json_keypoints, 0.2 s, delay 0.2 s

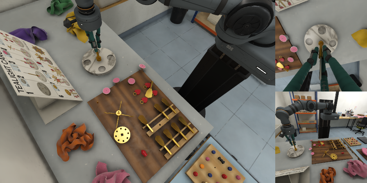R 471 -496 124, 0 0 -100, 43 -90 0, 19. Base. Camera 703 23 700, -35 -29 -89, -75 66 8
{"arm": {"points": [471.3, -496.3, 243.9, 462.9, -478.2, 124.0, 479.6, -513.5, 123.8]}, "base": [0.0, 0.0, 0.000]}

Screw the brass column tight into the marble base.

{"arm": {"points": [470.6, -495.5, 243.8, 452.3, -490.1, 123.7, 490.2, -499.4, 123.9]}}
